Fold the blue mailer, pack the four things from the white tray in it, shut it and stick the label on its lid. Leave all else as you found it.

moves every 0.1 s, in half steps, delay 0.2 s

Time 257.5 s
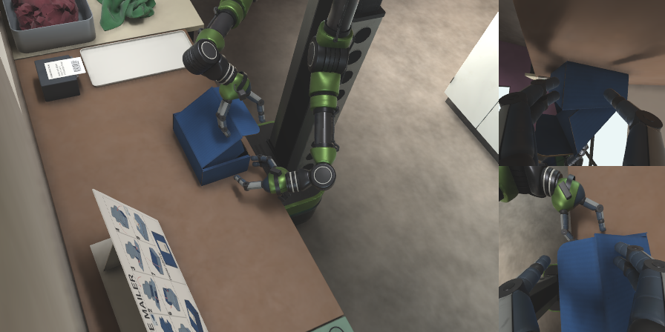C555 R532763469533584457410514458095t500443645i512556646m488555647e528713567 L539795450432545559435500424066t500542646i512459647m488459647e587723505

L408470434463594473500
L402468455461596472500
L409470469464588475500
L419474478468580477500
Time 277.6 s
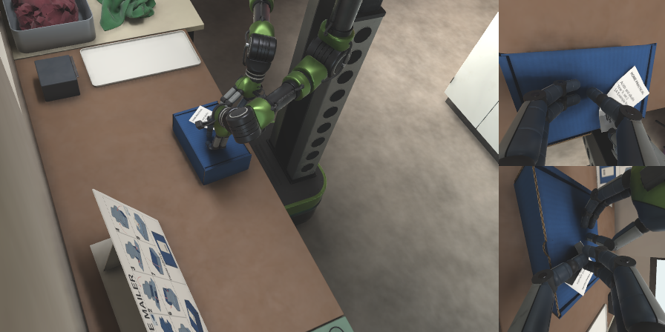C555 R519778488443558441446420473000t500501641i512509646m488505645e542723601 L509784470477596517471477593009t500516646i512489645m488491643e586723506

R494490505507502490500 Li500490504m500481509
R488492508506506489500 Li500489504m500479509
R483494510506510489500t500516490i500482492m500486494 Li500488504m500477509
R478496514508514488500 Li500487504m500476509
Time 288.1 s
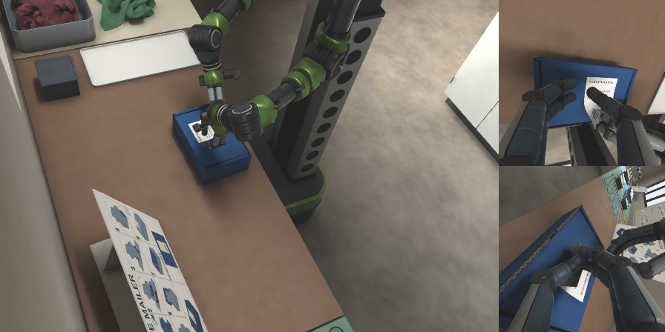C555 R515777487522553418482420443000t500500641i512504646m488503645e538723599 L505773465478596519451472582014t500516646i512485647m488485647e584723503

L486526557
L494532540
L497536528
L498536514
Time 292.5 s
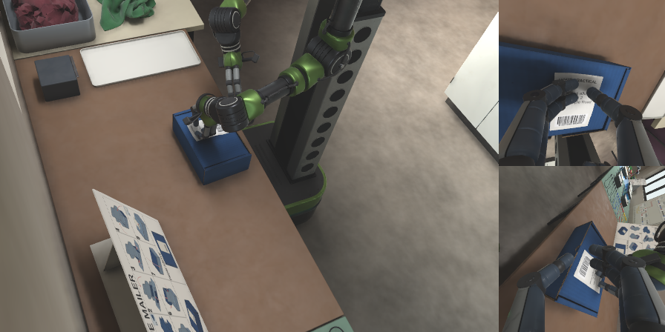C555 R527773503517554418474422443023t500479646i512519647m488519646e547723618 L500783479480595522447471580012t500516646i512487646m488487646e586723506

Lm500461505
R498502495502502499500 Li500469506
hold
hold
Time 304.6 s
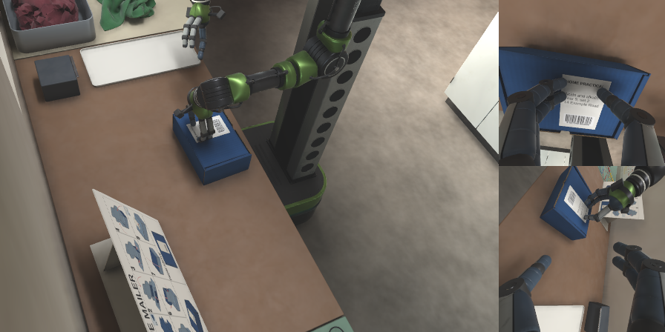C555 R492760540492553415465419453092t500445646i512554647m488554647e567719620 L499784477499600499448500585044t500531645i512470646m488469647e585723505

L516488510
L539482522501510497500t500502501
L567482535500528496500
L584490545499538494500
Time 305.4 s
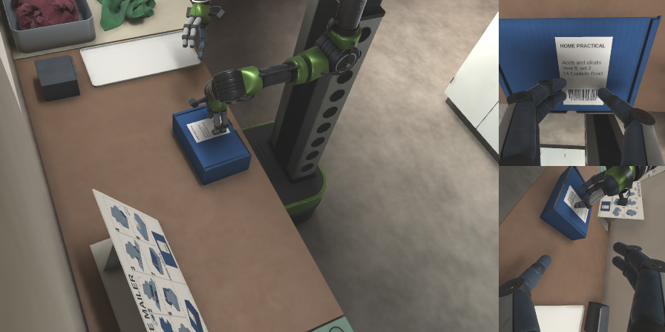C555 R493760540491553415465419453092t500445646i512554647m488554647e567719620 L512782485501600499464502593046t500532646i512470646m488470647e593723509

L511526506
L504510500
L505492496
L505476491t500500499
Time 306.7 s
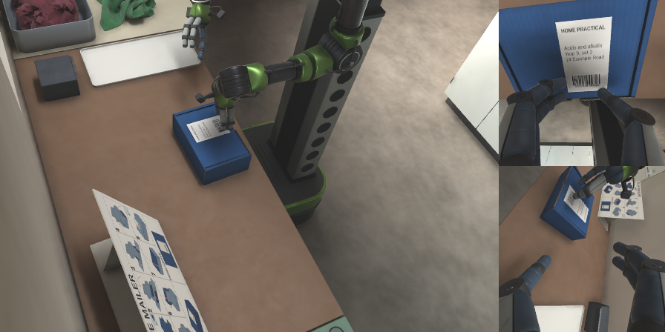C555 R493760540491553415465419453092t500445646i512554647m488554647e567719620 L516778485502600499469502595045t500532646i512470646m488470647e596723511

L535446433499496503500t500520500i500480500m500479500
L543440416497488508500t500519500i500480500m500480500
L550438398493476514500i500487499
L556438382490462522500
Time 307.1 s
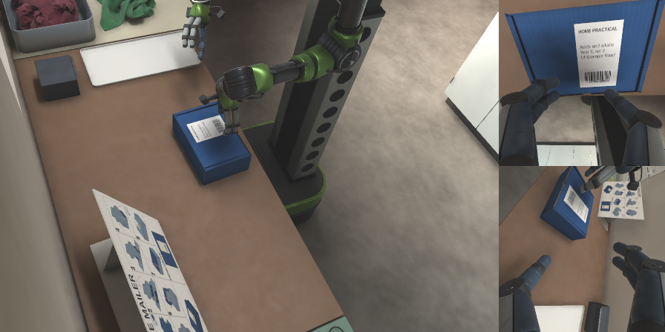C555 R493760540492553415465419453092t500445646i512554647m488554647e567719620 L520772478501600499468501595074t500546646i512455647m488455647e595723511

L558440372488452527500
L558444372486446533500
L552452384486448531500
L545460400487454526500
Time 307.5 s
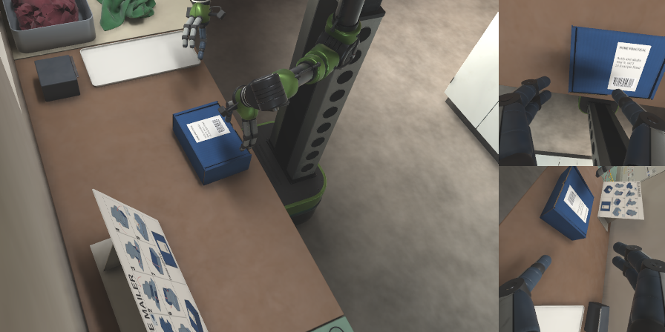C555 R493760540492553415465419453092t500445646i512554647m488554647e567719620 L528763460489599494450500586092t500555646i512446647m488446647e594723515

L529474434490470518500
hold
L506494489
hold
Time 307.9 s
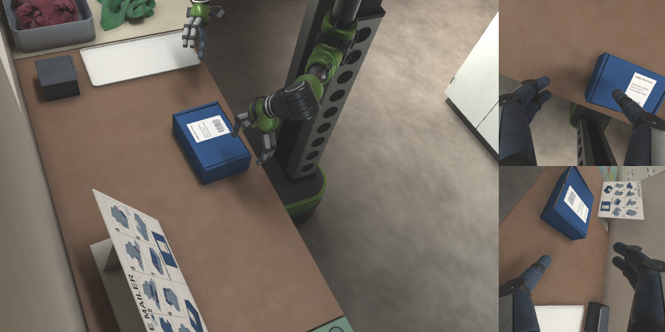C555 R493760540491553415465419453092t500445646i512554647m488554647e567719620 L534757444478596485431496573092t500555646i512446646m488446647e592722517

hold
hold
hold
hold
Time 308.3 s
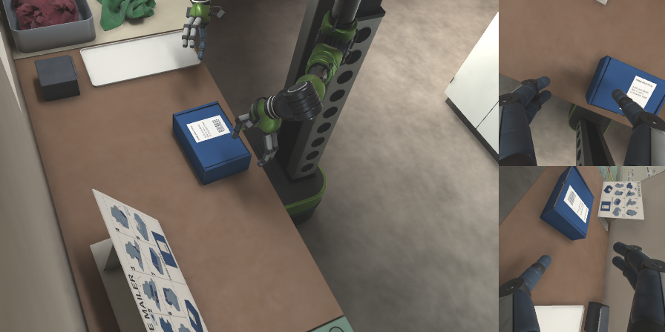C555 R493760540491553415465419453092t500445646i512554647m488554647e567719620 L534756443478596484430496572092t500555646i512446646m488446647e591722518

hold
hold
hold
hold
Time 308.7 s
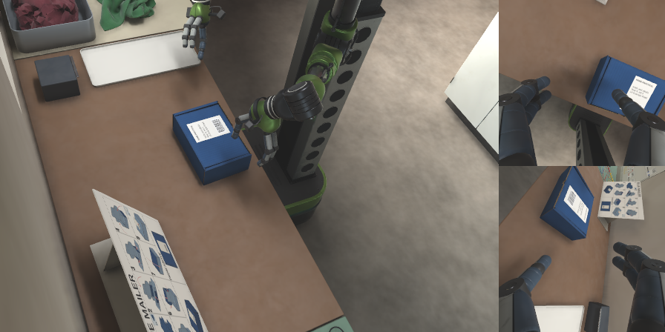C555 R493760540491553415465419453092t500445646i512554647m488554647e567719620 L534756443478596483430496572092t500555646i512446646m488446647e591722518

done
